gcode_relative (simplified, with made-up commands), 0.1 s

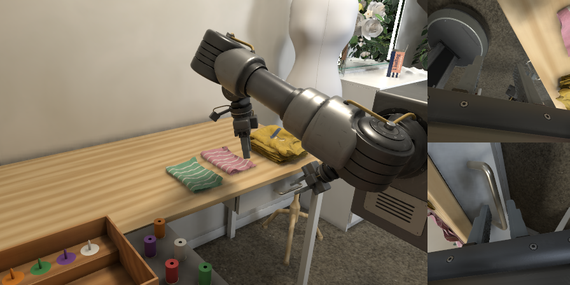R 534 -155 729, 69 21 -70, -71 -1 -70, 24. L 549 95 933, -15 -15 -98, 70 -71 0, 47. Base. Camera -209 811 1392, 73 -56 -39, -60 -80 4

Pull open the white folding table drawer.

T1 G91 G1 X3.3 Y1.7 Z-3.3
